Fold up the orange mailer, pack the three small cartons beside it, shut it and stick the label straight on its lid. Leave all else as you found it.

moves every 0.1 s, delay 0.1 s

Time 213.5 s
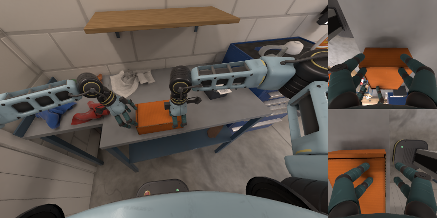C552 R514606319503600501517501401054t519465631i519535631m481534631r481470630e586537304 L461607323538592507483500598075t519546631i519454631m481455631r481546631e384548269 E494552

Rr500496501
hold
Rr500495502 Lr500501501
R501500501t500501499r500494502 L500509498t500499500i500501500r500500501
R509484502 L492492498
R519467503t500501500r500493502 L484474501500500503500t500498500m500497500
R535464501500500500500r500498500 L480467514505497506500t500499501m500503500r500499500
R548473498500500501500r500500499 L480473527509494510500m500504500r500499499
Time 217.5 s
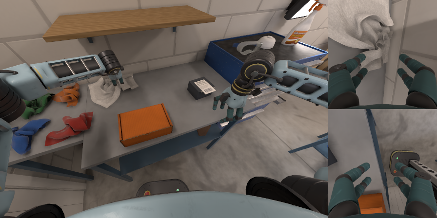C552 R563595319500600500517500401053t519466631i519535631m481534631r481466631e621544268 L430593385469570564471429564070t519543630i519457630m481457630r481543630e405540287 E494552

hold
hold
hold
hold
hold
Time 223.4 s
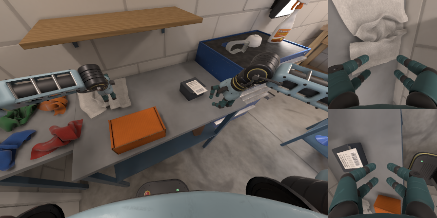C552 R562594341485592535524538411025t519478629i519519629m481518629r481482629e622546266 L426597357475579556468438572054t519536625i519466624m481466624r481534624e388541272 E494552

R498499540523495507500i500504502 L491505446480501492500t500493487i500504487m500498493r500503493
R498499540523495508500m500501501r500499501 L492505445480501492500t500496487i500501487m500500488r500500488
R498499540523495508500t500504499i500493499m500492499r500508499 L492505444480501492500t500501499i500498499m500499498r500500498
R498499540522494507500t500504500i500497500m500497500r500503500 L493504444480501492500t500495498i500509496m500512493r500487493
R498499540522494507500t500508498i500489497m500490497r500510497 L493504443480501492500t500498497i500502497m500503496r500497496
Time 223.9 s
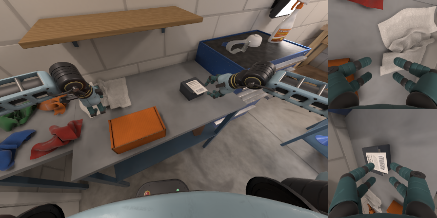C552 R560593360471573562525568431029t519477631i519522631m481522631r481478631e623548265 L422599332486594532464465587042t519529614i519471615m481470615r481530615e380541259 E494552

R498500541523495507500t500501501i500500501m500500501r500500501 L493503442480501492500t500498496i500501496m500505494r500496494
R498500541523495508500t500502499i500495499m500495499r500505499 L493503442480501492500t500500497i500498497m500499497r500502497
R498500538521495507500t500498501i500504501m500504501r500497501 L494503445480501492500t500498498i500501498m500501498r500500498
R499500525515496505500i500503501m500503501r500497501 L496502462486501494500t500499499i500501499
R500500512 L498500480t500496498i500507497m500506497r500493497
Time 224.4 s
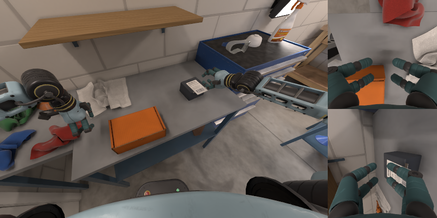C552 R559593379459546579521589459022t519480630i519519630m481518630r481482630e621551271 L420601307499600504463496593034t519525609i519475610m481476610r481525610e374545245 E494552

L500499493497500499500t500499500i500501500m500501500r500499500
Lt500496499i500504498m500504498r500495498
R500499499 Lt500501501i500498501m500498501r500502501
Li500499500 B499500500
B491500501
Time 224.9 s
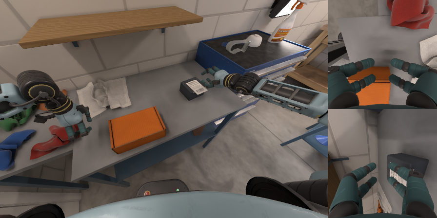C552 R559593381457542580520591463026t519479631i519521631m481521631r481479631e620551272 L420600304500600499463501593029t519522609i519478609m481479608r481522608e374546243 E494552

Li500499500 B476499501
B461498502
B453498502
B453499502
L499501501 B461499502
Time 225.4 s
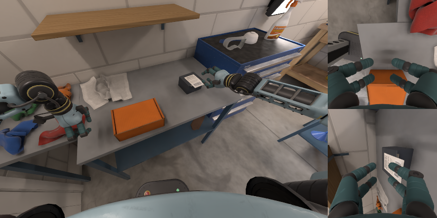C552 R559592380457542580520591463026t519479631i519521631m481521631r481479631e620551275 L420600303500600500463500593031t519524609i519477609m481477609r481523609e373546245 E494552

B475499501
hold
hold
R499502503
hold
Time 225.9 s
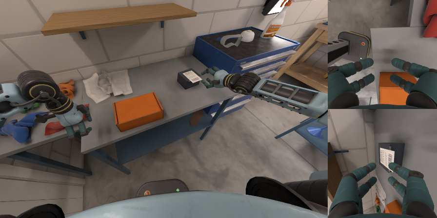C552 R559593381458542580520591462026t519479631i519521631m481521631r481479631e620551272 L420601304500600499463501593031t519524609i519477609m481477609r481523609e374546243 E494552

hold
hold
hold
hold
hold
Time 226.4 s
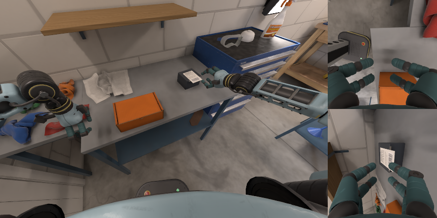C552 R559593381458542580520591463026t519479631i519521631m481521631r481479631e620552273 L420601304500600499463501593031t519524609i519477609m481477609r481523609e374546243 E494552

hold
hold
R498513501
R496527505
R494535508
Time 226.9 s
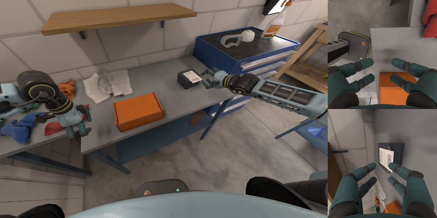C552 R559595382458542580520591463026t519479631i519521631m481521631r481479631e620552273 L420601304500600499463501593031t519524609i519477609m481477609r481523609e374546243 E494552

R494532510
R493522512
R492513514
R491507516
R491504516
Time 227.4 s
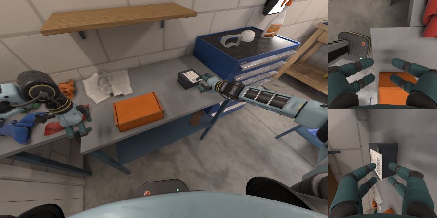C552 R555607387457542580520591463026t519479631i519521631m481521631r481479631e615559279 L420601304500600499463501593031t519524609i519477609m481477609r481523609e374546243 E494552

R494501511
hold
R500499500
hold
Rt500505500i500495500m500495500r500505500
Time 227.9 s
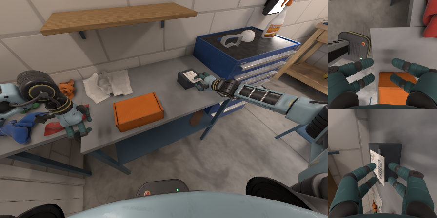C552 R553608391457542580520591463026t519479631i519521631m481521631r481479631e612560283 L420601304500600499463501593031t519524609i519477609m481477609r481523609e374546243 E494552

hold
Rt500505500i500495500m500495500r500505500
Rt500505500i500495500m500495500r500505500
Rt500505500i500495500m500495500r500505500
Rt500505500i500495500m500495500r500505500
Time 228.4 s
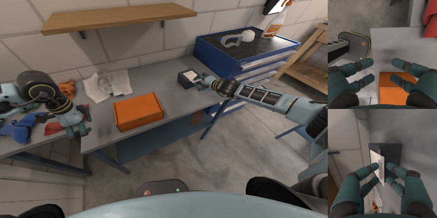C552 R553608391458542580520591463013t519486631i519515631m481515631r481485631e612560283 L420601304500600499463501593031t519524609i519477609m481477609r481523609e374546243 E494552

Rt500505500i500495500m500495500r500505500
Rt500505500i500495500m500495500r500505500
Rt500505500i500495500m500495500r500505500
Rt500504500i500495500m500495500r500505500
Rt500503499i500494498m500495498r500505498
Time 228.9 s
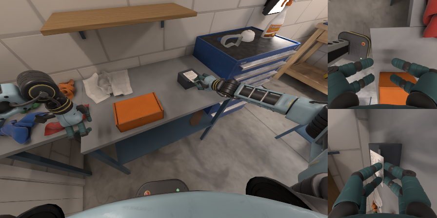C552 R553608391458542580520591463000t519493631i519509632m481508631r481492631e612560283 L420601304500600499463501593031t519524609i519477609m481477609r481523609e374546243 E494552

Rt500511494i500483491m500483491r500516491
Rt500518489i500473482m500473482r500526483
Rt500519488i500471480m500472480r500528481
Ri500472481m500472481r500526482
Rr500526483
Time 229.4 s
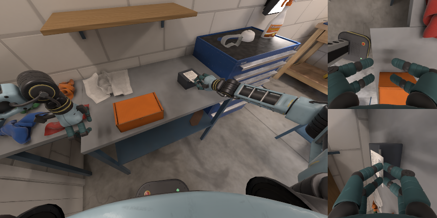C552 R553607391458542580520591463000t519495630i519506630m481506630r481495630e612560283 L420601304500600499463501593031t519524609i519477609m481477609r481523609e374546243 E494552

R500497498m500473482
R500491499
R499484501
R498477502
R498472503e498478506
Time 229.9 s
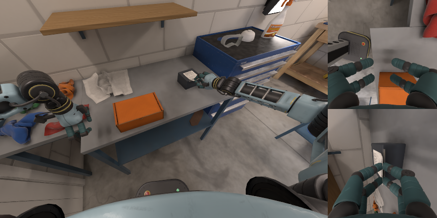C552 R553604392457542580520591463000t519495630i519505630m481505630r481495630e612558284 L420601304500600499463501593031t519524609i519477609m481477609r481523609e374546243 E494552

R497469503
R498466502
R499464500
R502460494
R507458486
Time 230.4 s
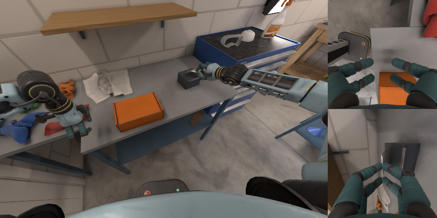C552 R552589393458542580520591463000t519495630i519505630m481505630r481495630e612548284 L420601304500600499463501593031t519524609i519477609m481477609r481523609e374546243 E494552

R507464484
R505478489
hold
hold
hold
